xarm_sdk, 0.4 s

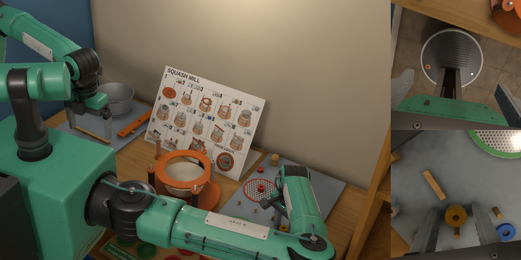R 456 -540 25, 0 0 -100, 48 88 1, 44. L 285 18 328, 1 0 -100, 0 -100 0, 110. Base. Camera -575 -683 1108, 74 33 -58, 42 -91 3
right.set_servo_cartesian([455.6, -539.7, 25.3, 179.7, 0.1, 151.5])
right.set_gripper_position(337)
left.set_servo_cartesian([285.1, 18.2, 327.5, 179.8, -0.4, 0.0])
left.set_gripper_position(850)
base.move(0.0, 0.0, 0.0)

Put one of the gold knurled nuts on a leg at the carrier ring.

right.set_servo_cartesian([455.3, -539.1, 25.3, 179.7, 0.1, 151.5])
right.set_gripper_position(28)
left.set_servo_cartesian([285.1, 18.0, 327.6, 179.8, -0.4, 0.1])
